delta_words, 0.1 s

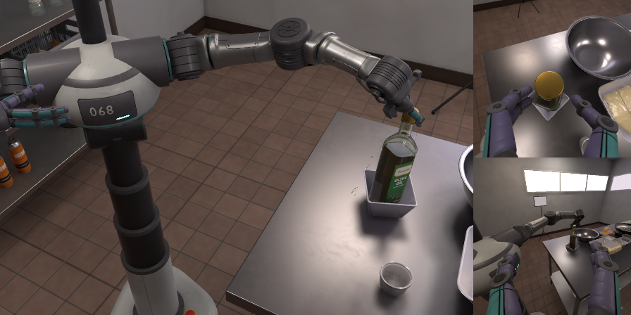R -277 367 543, 78 11 62, 62 -5 -78, 83, tips 0 -50 96, 8 49 97, -8 49 97. L 358 573 775, 49 79 36, 59 0 -81, 44, tips 0 28 95, 8 -28 97, -8 -28 97. Camera 863, -1 66 75, 100 1 0

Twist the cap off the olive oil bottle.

R right 0 L up 3 away 1 cw 10 open 3t500501500i500499500m500499500
